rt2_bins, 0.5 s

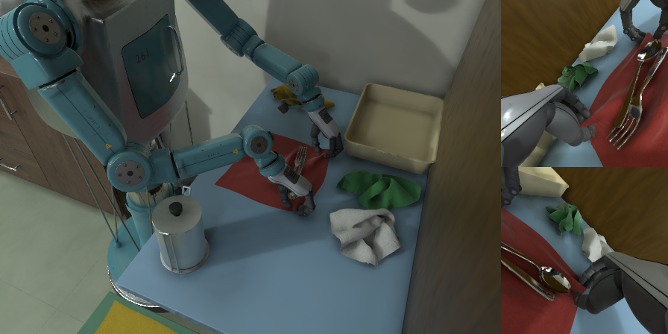R 529 -72 813, 0 0 -100, 100 -5 0, 19, tips 16 33 122, 21 66 124, 4 68 124. L 547 162 814, 0 0 -100, -94 34 0, 17, tips 16 -34 122, 20 -65 124, 4 -68 124. Base. Camera 661 -713 1582, -26 67 -70, 93 37 0

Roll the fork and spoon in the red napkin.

0 128 128 128 128 128 128 172 127 115 131 128 136 131 128 131 130 128 128 129 128 128 128 230 128 129 129 128 128 129 128 130 128 128 128 128
